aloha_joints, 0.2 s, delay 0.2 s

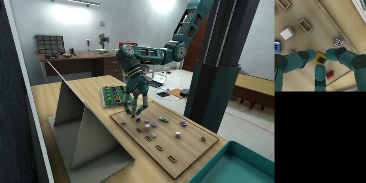R joints -5 19 77 37 -110 69, 457 98 80, 6 0 -100, 56 -83 3, 20, tips 0 -18 153, 16 9 153, -16 9 153. Torso joints 801. Base. Camera 681 582 400, -40 -83 -39, -91 41 7
[-0.096, 0.324, 1.341, 0.641, -1.915, 1.199, 0.13, 0.000, -0.018, 0.153, 0.016, 0.009, 0.153, -0.016, 0.009, 0.153, 0.801, 0.000, 0.000, 0.000]

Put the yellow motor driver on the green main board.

[-0.021, 0.584, 0.946, 0.215, -1.962, 0.331, 0.03, 0.000, -0.015, 0.152, 0.007, 0.004, 0.149, -0.008, 0.005, 0.149, 0.801, 0.000, 0.000, 0.000]
